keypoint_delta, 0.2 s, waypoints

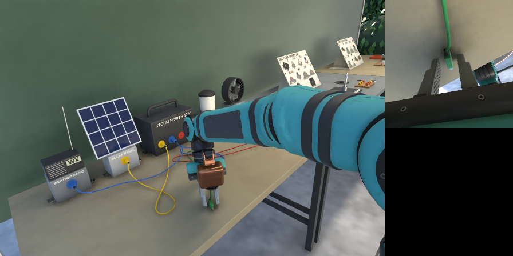R 10 478 557, 6 92 -40, 99 0 15, 28. Camera 500, -4 39 92, 100 9 0

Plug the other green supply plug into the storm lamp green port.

R500502499
